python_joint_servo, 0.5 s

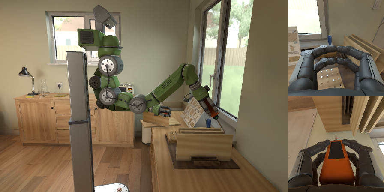R joints 25 -3 67 70 45 -123 -51, 579 -419 1108, 54 -20 -82, 34 94 0, 28, tips 18 -21 144, 18 23 145, -18 27 146, -18 -24 145. L joints -18 -34 38 86 63 -15 33, 545 -5 976, 87 -48 -10, -49 -87 0, 0, tips 18 8 130, 18 -6 130, -18 -7 130, -18 9 131. Torso joints 751. Base. Camera 12 -1145 1362, 25 95 -20, 97 -26 1
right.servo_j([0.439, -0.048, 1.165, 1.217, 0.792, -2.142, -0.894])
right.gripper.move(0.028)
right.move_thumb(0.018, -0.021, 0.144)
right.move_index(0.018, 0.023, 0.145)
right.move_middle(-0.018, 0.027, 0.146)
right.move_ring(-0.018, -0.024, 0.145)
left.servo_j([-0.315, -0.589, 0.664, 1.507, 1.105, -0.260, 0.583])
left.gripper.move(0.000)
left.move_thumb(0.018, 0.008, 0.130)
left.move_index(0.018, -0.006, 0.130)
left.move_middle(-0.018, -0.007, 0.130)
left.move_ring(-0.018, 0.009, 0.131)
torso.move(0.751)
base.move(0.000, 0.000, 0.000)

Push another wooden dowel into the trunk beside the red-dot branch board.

right.servo_j([0.443, -0.051, 1.170, 1.219, 0.798, -2.145, -0.894])
right.gripper.move(0.014)
right.move_thumb(0.018, 0.014, 0.125)
right.move_index(0.022, -0.026, 0.112)
right.move_middle(-0.014, -0.025, 0.115)
right.move_ring(-0.014, 0.025, 0.114)
left.servo_j([-0.317, -0.593, 0.667, 1.508, 1.101, -0.256, 0.585])
left.move_thumb(0.018, 0.007, 0.130)
left.move_index(0.018, -0.004, 0.129)
left.move_middle(-0.018, -0.004, 0.129)
left.move_ring(-0.018, 0.005, 0.128)
base.move(0.001, 0.000, -0.001)
